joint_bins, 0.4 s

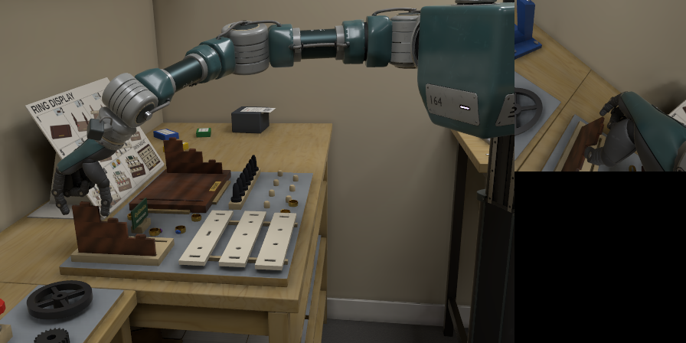R joints 90 28 -102 63 -121 67 -103, 741 -191 119, 0 0 -100, 85 -52 0, 41, tips 15 8 124, 15 85 125, 6 43 74, -10 40 66, -21 39 59. Torso joints 737. Base. Camera 782 802 478, -34 -89 -30, -93 37 -4

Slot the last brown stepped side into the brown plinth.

128 128 128 128 128 128 128 100 128 130 128 128 125 128 128 128 128 128 128 128 128 128 128 128 128 128 128
